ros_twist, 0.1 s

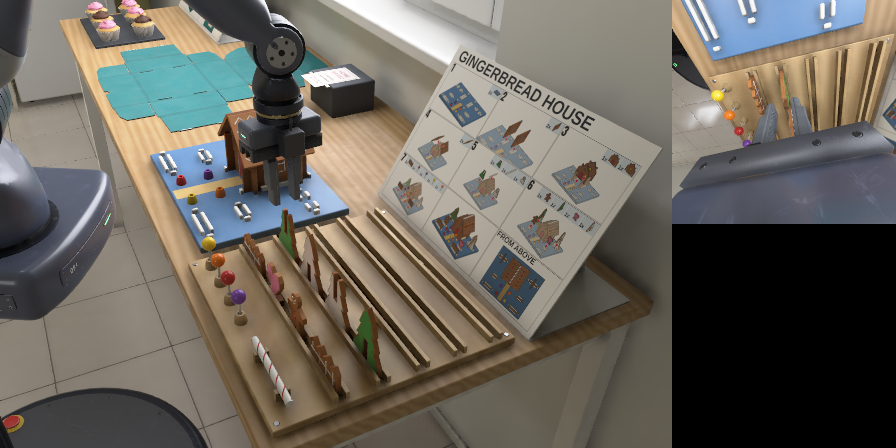R 442 125 110, 3 -5 -100, 81 58 0, 22. Base. Camera 578 -691 620, -6 82 -57, 100 8 1

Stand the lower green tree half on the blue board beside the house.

twist: {linear: {x: 0.018, y: -0.015, z: -0.012}, angular: {x: 0.10, y: 0.08, z: -0.29}}
gripper: {position: 0.022}
cmd_vel: {linear: {x: 0.000, y: 0.000}, angular: {z: 0.00}}
